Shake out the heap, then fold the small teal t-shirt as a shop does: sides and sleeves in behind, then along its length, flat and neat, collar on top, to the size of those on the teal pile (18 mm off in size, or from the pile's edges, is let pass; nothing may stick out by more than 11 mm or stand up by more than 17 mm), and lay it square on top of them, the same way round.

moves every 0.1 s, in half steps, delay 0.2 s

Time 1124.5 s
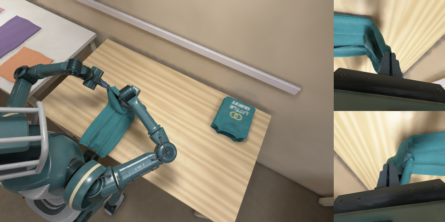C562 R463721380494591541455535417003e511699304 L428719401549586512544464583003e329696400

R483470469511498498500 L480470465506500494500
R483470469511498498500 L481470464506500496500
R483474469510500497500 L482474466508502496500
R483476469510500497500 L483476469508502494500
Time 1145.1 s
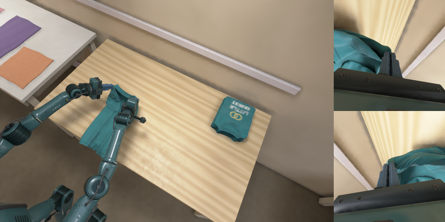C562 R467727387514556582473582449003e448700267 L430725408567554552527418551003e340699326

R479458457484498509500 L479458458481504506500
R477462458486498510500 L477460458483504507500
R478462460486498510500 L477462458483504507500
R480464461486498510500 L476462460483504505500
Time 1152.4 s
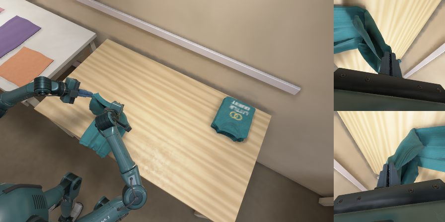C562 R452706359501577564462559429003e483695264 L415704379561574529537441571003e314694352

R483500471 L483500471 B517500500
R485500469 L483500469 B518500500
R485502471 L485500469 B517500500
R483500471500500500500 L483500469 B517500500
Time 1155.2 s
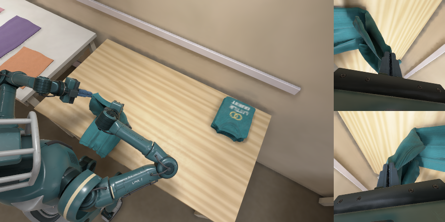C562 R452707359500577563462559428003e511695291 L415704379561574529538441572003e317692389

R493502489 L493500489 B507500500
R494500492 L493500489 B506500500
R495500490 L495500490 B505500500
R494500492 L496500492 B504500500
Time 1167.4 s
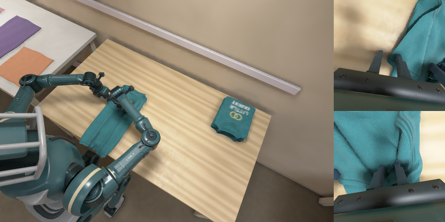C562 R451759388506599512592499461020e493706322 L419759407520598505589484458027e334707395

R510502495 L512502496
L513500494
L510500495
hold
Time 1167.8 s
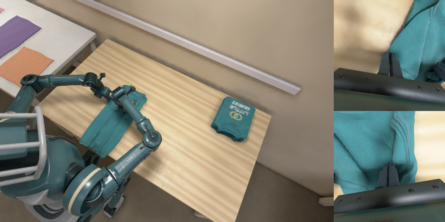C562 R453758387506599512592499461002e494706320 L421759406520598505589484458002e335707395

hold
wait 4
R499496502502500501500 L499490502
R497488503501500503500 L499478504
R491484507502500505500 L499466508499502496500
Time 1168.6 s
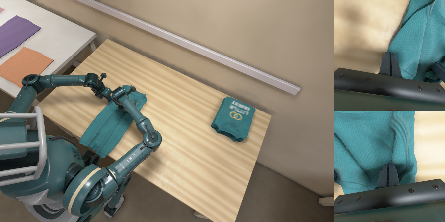C562 R453758387506599512592499461002e495706320 L422759406520598505589484458002e336707395

R485484514504500506500 L499462510497502490500
R479484516507498505500 L496460511496502488500
R482484515507498505500 L498462512498502489500
R488490509 L499476508498500493500
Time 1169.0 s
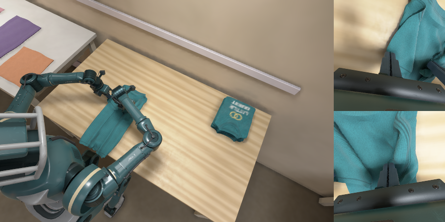C562 R451755389503599515592503461002e494705321 L421752407524597503588479458002e333705395

L499490502
hold
hold
hold
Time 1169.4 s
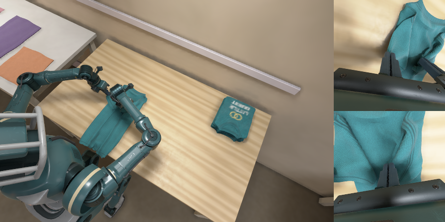C562 R449754390501599517592505462002e493705322 L421747409529596502587475458002e332704395

hold
R493496508502500505500 L497482509497502490500
R484492516507498509500 L493462519493504483500
R478490520509498512500 L492452523491504478500
R481492519509498512500 L493456521490504480500
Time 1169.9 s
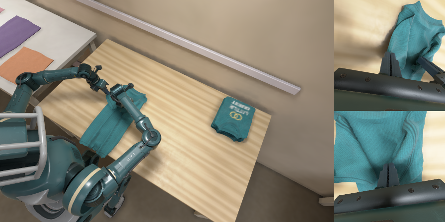C562 R448753392498598519592509463002e493705322 L420743411534594500585469457002e329704395

R489496513 L495474513494502487500
R496498505 L498490506
hold
hold
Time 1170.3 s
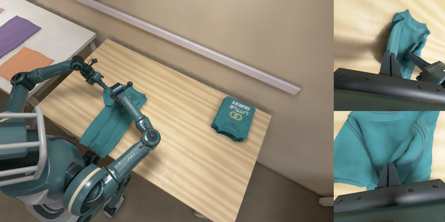C562 R445752395493597523592515464002e493706322 L419737413543590495581459457002e325703394

hold
hold
hold
hold
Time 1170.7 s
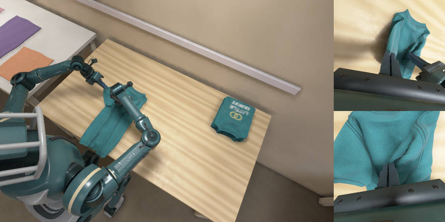C562 R445751395493597523592515464002e493706322 L419737413543590495581459457002e325703394

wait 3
R497500514504504508500 L499496504498500495500
R495500526506506513500 L495492507496502492500
R493500532505508515500 L493490508496502492500
R493500532505508515500 L493488508496502492500
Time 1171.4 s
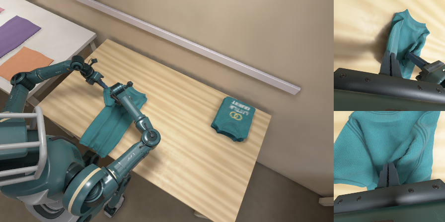C562 R445751397490596525591519462002e492707322 L419737414545589494580457457002e324704394

R495502526504508514500
R497508520502508511500
R498512518501508509500
R498512518502508507500
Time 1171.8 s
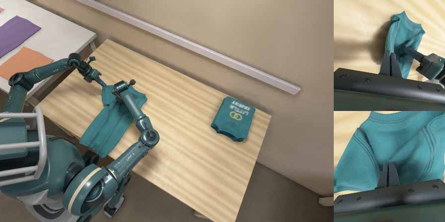C562 R443752403482594528586529458002e490709323 L418735415549587492577453457002e323704394

R498510518502508507500
R500510519502508507500
hold
R499502504501502503500
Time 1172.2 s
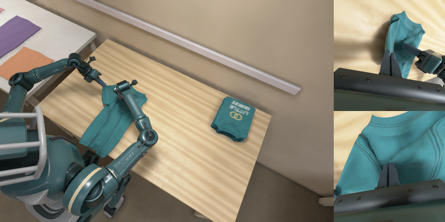C562 R443754407479593530582534453002e488711324 L418735415549587492577453457002e323704394

hold
hold
R500508500
R500512500500500500512
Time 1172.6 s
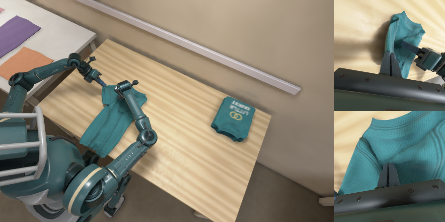C562 R443754408477592531580535452002e488711324 L418735415549587492577453457002e323704394

R500510500
R497504501
hold
hold
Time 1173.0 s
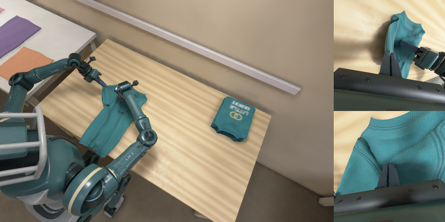C562 R443756408477592531581535452002e488712324 L418735415549587492577453457002e323704394

hold
hold
hold
R500500500500500500508
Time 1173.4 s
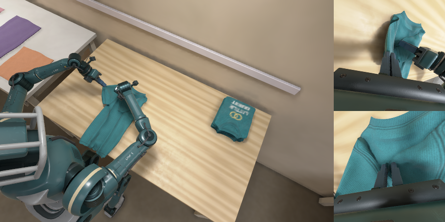C562 R443756408477592531581535452014e488712324 L418735415549587492577453457002e323704394

R500496500
R501492498500500500504
R503486497
R504482495
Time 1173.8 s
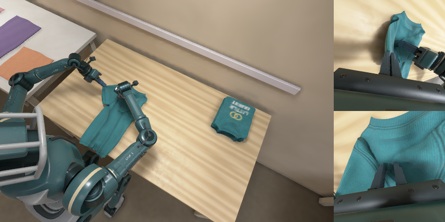C562 R443756408477592531581535452025e488712324 L418735415549587492577453457002e323704394

R504480495
R509476493500500500504 L503498499
R533464480497504501500 L515496495502494505500
R557450465497508503500 L531492492506490513500
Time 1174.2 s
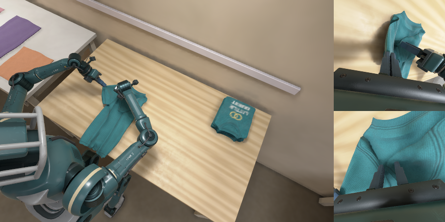C562 R443753407477592531581535453025e489710324 L418735415549587492577453457002e323704394

R570444457499508504500 L538490488509488516500
R571446455499508504505 L539492486510488514500
R567460454497514503500 L537498485509488512500
R565476453496520505500 L539504486509486512500
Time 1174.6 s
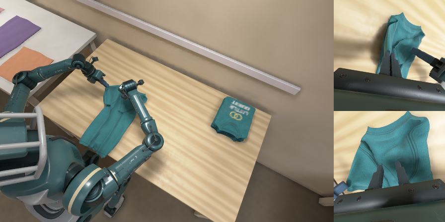C562 R456742399477592531577536448034e500706315 L424733413541591499584462461002e332700396

R563484452498522506500 L541506485509486512500
R563486454498520506500 L541506485509486512500
R563486454497520508500 L540506484509484512500
R563486452495522507505 L540508484509484512500
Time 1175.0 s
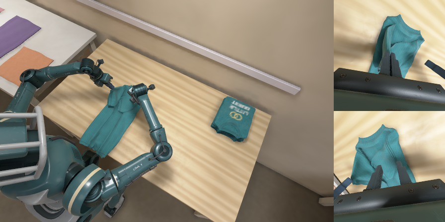C562 R469736389479592533568538437034e509705303 L433734410533594509590471467002e343698397

R561490447495526507500 L545518480512484515500
R560496443497530509500 L552528478516480516500
R561500441499532510500 L555532477517478517500
R559502442497532509500 L551532476516478516500
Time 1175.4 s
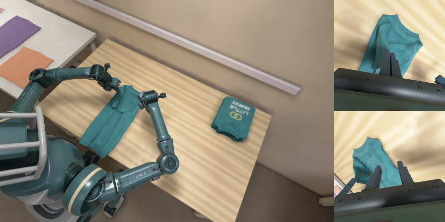C562 R483734379479592534553540425039e515704289 L442737406522596519596483477002e359696395

R540500453497526508500 L541532480512482515500
R520500462497520508500 L533532486511484512500
R511500470498516506500 L527532488509486510500
R510502472498516506500 L526530488510488508500
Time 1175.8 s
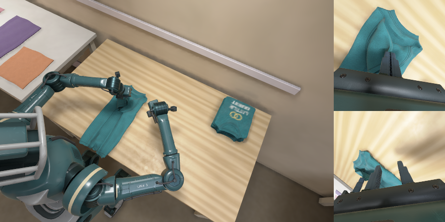C562 R493734367481591537534541415039e518704276 L452744402507595531599496491002e375696389

R507500475498516506500 L520528490508488507500
R505500480498516506500 L515526493507490505500
R505500485499514504500 L513524494505490504500
R505500487499512504500 L511522493505492504500
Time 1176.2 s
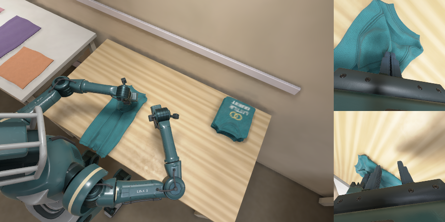C562 R495734362481591538521542412039e519704270 L457750400498593538600502500002e384698384

R503500491499508502500 L506514496504494501500
R501500496499504502500
hold
L500500500
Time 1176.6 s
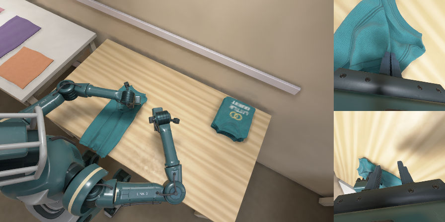C562 R495734359482590539514541410039e519703267 L459754399494591540600504505002e387699381

L501502498
L506504496
L509506493500500500512
L508506494
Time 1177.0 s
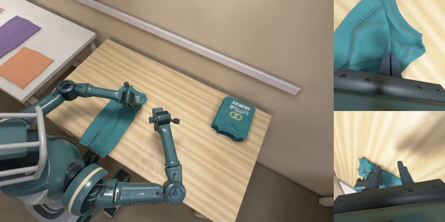C562 R495734359482590539513541410039e519703267 L459754399495591540600504505002e387700381

L505502498502500501515
L503498499
L503492499500500500504
L503486497
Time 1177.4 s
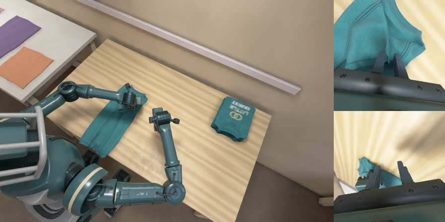C562 R496734359482590539513541410039e519703267 L461755398494591541600504505022e389700380

L504482495498500499500
L503482492
R497500501 L498480493498500495509
R490498503499504502500 L479472495494494487500
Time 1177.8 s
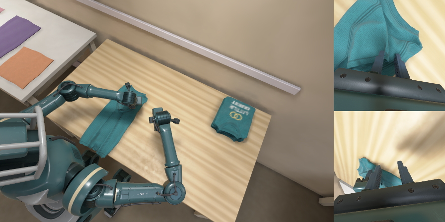C562 R496734359482590539513541410039e519703267 L461752397495591540600504505026e389699380

R481496506499508504500 L456464497490486480500
R478494509499510504500 L445460500489482477500
R478494509499510504500 L443462499487482476500
R478494507499510504500 L444462497485480476500e415494538
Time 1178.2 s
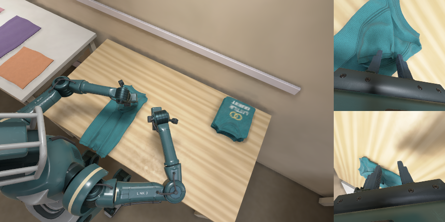C562 R492733360482590539508541409039e519704269 L454744396504594535599491513035e378697388

R476496507499510504500 L444464497485480478505e422496530
R471496509497510503500 L442470501485480478500
R466496511497510503500 L441482505484480479500
R464496513497512503500 L440488508483478481500
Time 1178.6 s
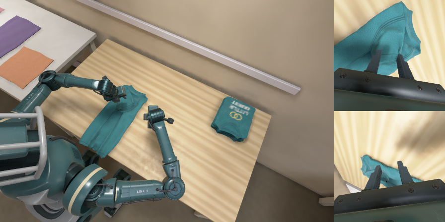C562 R487732362482590539500540408039e519704273 L442737395516595527593476529040e360697394

R464496511497512503500 L440488507483478481500
R464496511497512503500 L440486507485478482500
R464496511497512501500 L439486506483478483500
R464496513497512501500 L440486507483478483500
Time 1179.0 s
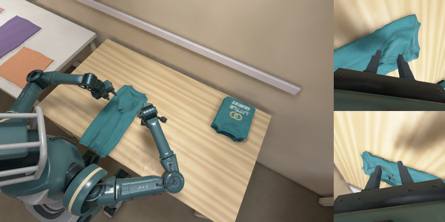C562 R479731364483591538491537408039e518704279 L429734397527594519582467546040e342700396

R464496513497510503500 L441488505483480483500
R464496513499510504500e494492528 L441486505480480484500
R466496511499510504500e493494527 L443488505480480484500
R479498505499508502500 L464492504488488492500
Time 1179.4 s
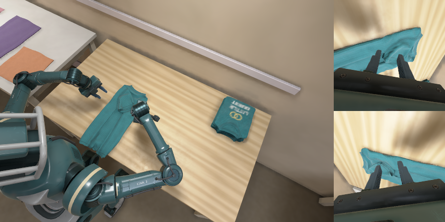C562 R471730367485591538483535408039e516704285 L416731398536592512569465563040e324703394

R493500502 L487498502
L500500500500500500500
hold
L500500500
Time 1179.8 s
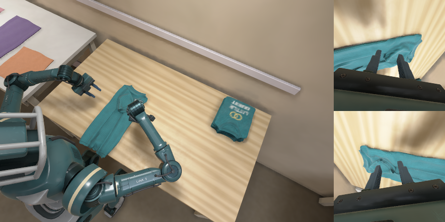C562 R469730368485591538479535409039e515704288 L411730398540591509564465568040e318703392

hold
B494500500
B484500500
L499498497500500500500 B471500500
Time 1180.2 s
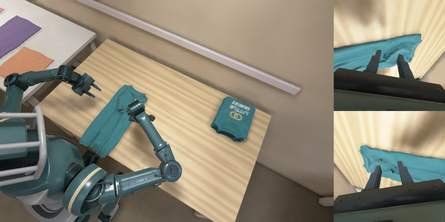C562 R469730368485591538479534408039e515704287 L411730398540591509564465569040e318703392

B460500501
B451499501
B444499501
B438499501
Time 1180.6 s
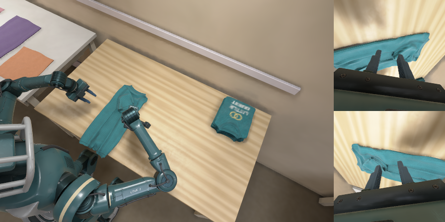C562 R461730354485591538479535408039e508704273 L403730384540591509564466569040e310703378

B435500501
B433500501
B434500501
B437499501
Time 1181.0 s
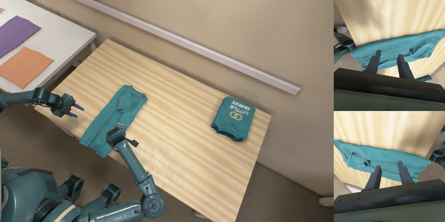C562 R448730330485591538480535408039e495704249 L390730360540591509564465569040e297703353

B443499501
B450500501
B459500500
B470500500
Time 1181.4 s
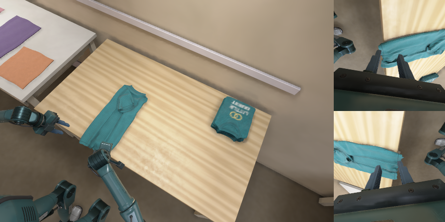C562 R436730307485591538480535408039e483704228 L378730337540591509564465569040e285703331

B481500500
hold
hold
hold
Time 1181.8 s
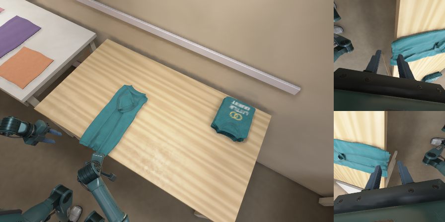C562 R432730299485591538480535408039e479704219 L374730329540591509564465569040e281703323

hold
hold
hold
hold
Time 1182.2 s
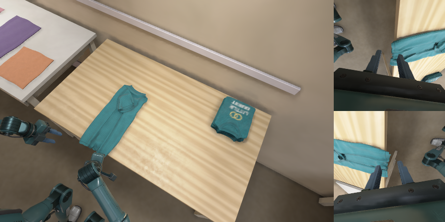C562 R432730300485591538480535408039e479704220 L374730330540591509564465569040e281703323

R497520509515506499508 L512518502508494488508
R493538519529510497500 L523536502517490476500
R490546522534512499500 L527544501521490471500
R489544524536510500500 L527542501519490471500
R490542522536508500500 L527542501519492471500
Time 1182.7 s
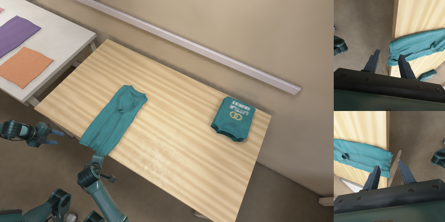C562 R431735302487586550476547415047e479709215 L377735330549585518556453568048e277708321

R491542520536508500500 L527540501520494469500
R489542519535508502500 L528540499518494468500
R489542519535504502503 L526540499517496470503
R490538516531500496500e478562467 L521536501519500475500e489562466
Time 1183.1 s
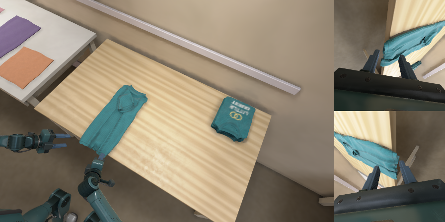C562 R428744307490569571470567431047e478718208 L383744330565569532540433563048e273717316

R495534509526498492500e473564469 L514532503521502482500e490562462
R495528507520498492500e476552472 L509528503519502488500e493552466
R494522506517496493500e472552477 L511520500517504489500e498554463
R491518507515496495500e447582471 L511514498514504490500e506586436
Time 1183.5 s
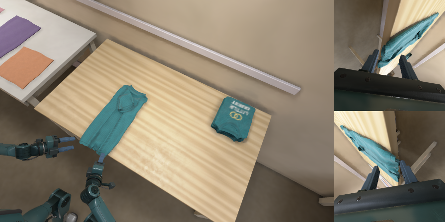C562 R426752309492553585472580447050e473730201 L387752330575553541528420553051e271729309

R492524504515496495500e407616457 L509518499514502490500e518622396
R495530502517496493500e374626447 L504526506517500489500e529630364
R500532500516498491500e381598454 L502530507517500489500e532600373
R502522501e428550475 L498520506e520550426
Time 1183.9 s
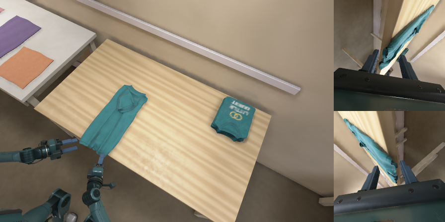C562 R424756311491542590477587457050e456752193 L390755330579542544523413543051e275752289

R502508501505502498500 L499506502
hold
R498500499500500500500
R499498504 L504500501
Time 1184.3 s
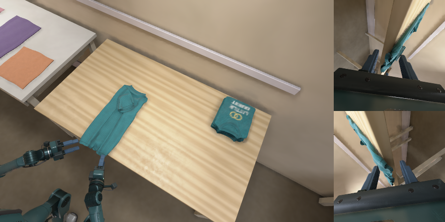C562 R425759311493536593480591463050e446758190 L390759331581537546520409538051e277758280

R504498514e491506514 L509498510
R506498525e483512524 L516498516
R506498530e490508528 L519496519
R509498529 L519498519
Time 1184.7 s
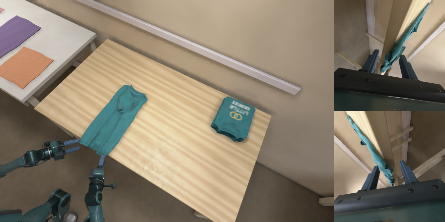C562 R426759313493537593480591463050e444759192 L391758332581537546520409538051e279758282

R509498529 L519498519
R507496524499500502489 L516498516500500500489
R502498511
R499498502500500500481 L502498501500500500483
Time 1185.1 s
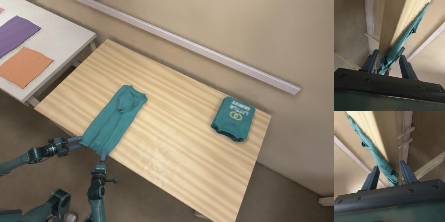C562 R427758319493537593480591463050e445759198 L395758336581537546520409538051e283758285

R499492502 L499500497
R501486503505500498490 L497500497500500500490
R501490503505500498490 L497502497
R501488504505500498490 L497504497500500500490
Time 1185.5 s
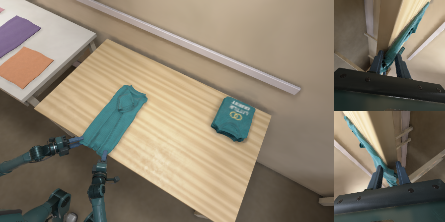C562 R427760319492539592480590460027e444760198 L395758336581537546520410538026e283758285

R501490503504500499490 L499504497
R502494505504500499491 L499504497500500500494
R501498503504500499492 L499506496500500500494
R501502503504500499494 L499506497
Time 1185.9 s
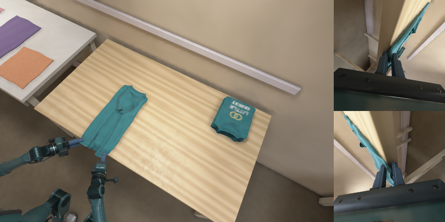C562 R426759318492538592480590461014e444759197 L395758336581537546520409538007e283758284

R502506505503502499495
R502508505 L500504500
L500504500500500500490
hold
